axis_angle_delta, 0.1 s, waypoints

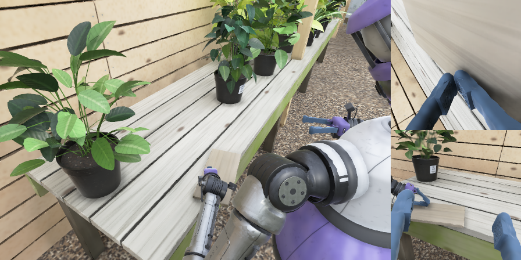R 387 -86 244, 41 91 -7, 89 -42 -19, 100. L 413 295 32, 82 -14 -56, -55 10 -83, 0. Camera -227 489 720, 80 -18 -57, -21 -98 0

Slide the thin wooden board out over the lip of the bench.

right position: 0.1 0.0 0.0; rotation: -0.91 0.40 -0.15 0.1
left position: -0.1 0.1 -0.5; rotation: 0.18 0.98 0.04 0.9
